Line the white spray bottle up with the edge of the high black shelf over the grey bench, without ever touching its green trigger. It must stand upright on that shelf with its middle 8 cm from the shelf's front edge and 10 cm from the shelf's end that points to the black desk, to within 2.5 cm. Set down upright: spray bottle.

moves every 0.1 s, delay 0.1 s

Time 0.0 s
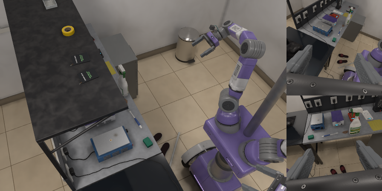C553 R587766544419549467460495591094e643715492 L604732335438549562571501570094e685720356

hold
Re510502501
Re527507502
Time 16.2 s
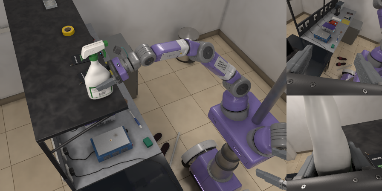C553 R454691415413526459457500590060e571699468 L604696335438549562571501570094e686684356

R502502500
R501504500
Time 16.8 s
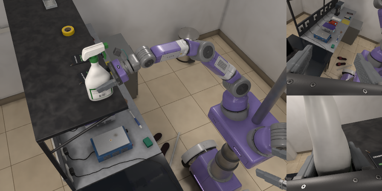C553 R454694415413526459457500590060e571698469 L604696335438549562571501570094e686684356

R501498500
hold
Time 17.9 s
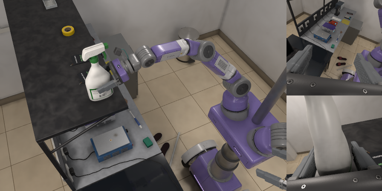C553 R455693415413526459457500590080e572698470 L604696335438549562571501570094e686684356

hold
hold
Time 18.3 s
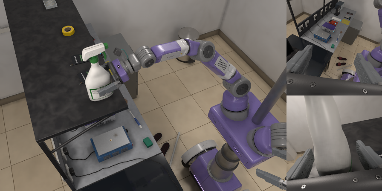C553 R455694415413526459457500590094e571698469 L604696335438549562571501570094e686684356

R522493511
R528491514
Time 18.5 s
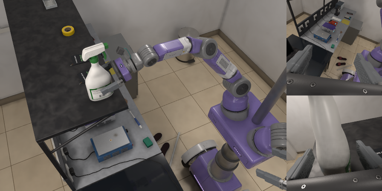C553 R458693416413526459457500590094e574696472 L604696335438549562571501570094e686684356

R533489517
R537489518
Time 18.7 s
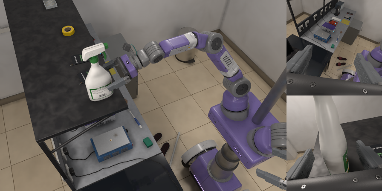C553 R465691420413526459457500591094e580691476 L604696335438549562571501570094e686684356

R536489517
R532491515
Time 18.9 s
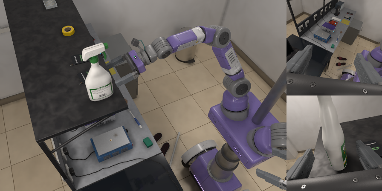C553 R473688424413526459458500591094e588686480 L604696335438549562571501570094e686684356

R525493512
R519494509
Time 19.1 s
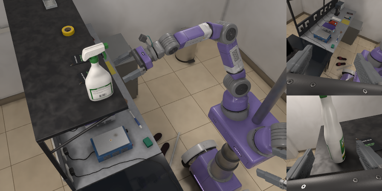C553 R480686427413526459458500591094e596683484 L604696335438549562571501570094e686684356

R511496505
hold
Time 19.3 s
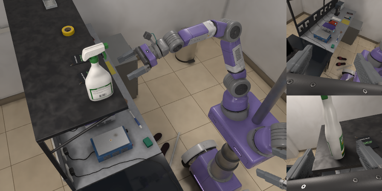C553 R484685429413526459458500591094e600682486 L604696335438549562571501570094e686684356

hold
hold
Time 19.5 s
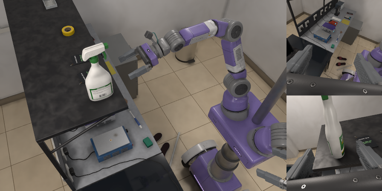C553 R484685429413526459457500591094e602681486 L604696335438549562571501570094e686684356

hold
hold
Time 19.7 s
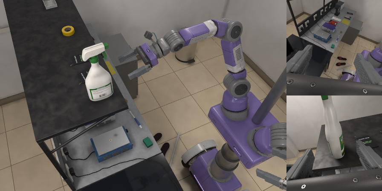C553 R484685429413526459457500590094e601681486 L604696335438549562571501570094e686684356

hold
hold
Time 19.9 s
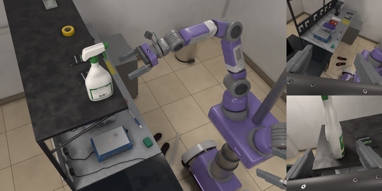C553 R484685429413526459457500590094e601681486 L604696335438549562571501570094e686684356

hold
hold
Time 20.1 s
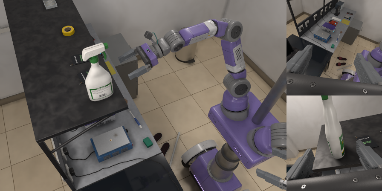C553 R484685429413526459457500590094e601681486 L604696335438549562571501570094e686684356

hold
hold
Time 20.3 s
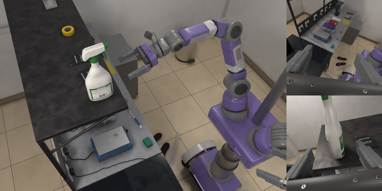C553 R484685429413526459457500590094e601681486 L604696335438549562571501570094e686684356

done
